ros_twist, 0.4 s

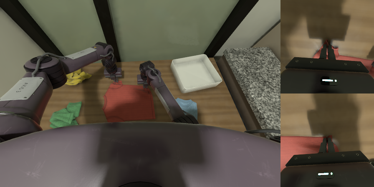R 517 -35 14, 1 0 -100, 6 -100 0, 5. L 567 179 14, 0 0 -100, 5 -100 0, 5. Base. Head 0 64. Camera 117 0 724, 43 0 -90, 0 -100 0

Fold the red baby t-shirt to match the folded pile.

right_twist: {linear: {x: -0.005, y: 0.001, z: 0.020}, angular: {x: 0.01, y: -0.12, z: -0.02}}
right_gripper: {position: 0.007}
left_twist: {linear: {x: -0.022, y: 0.001, z: 0.044}, angular: {x: -0.01, y: -0.12, z: 0.00}}
left_gripper: {position: 0.006}
cmd_vel: {linear: {x: 0.000, y: 0.000}, angular: {z: 0.000}}
head: {pan: 0.00, tilt: 0.00}
